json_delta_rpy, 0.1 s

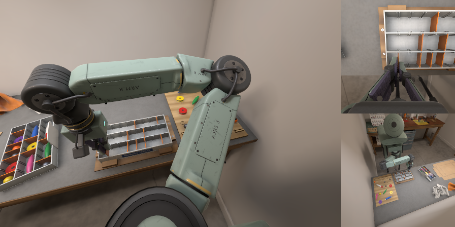R 498 140 879, 10 0 -100, 0 -100 0, 2. Base. Head -14 46. Camera 234 -20 1262, 67 -17 -72, -24 -97 0

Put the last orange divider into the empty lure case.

{"arm": {"position": {"x": 1.0, "y": 0.2, "z": -3.8}, "rotation": {"roll": 0.0, "pitch": 1.7, "yaw": -0.1}, "grip": 0.00}}
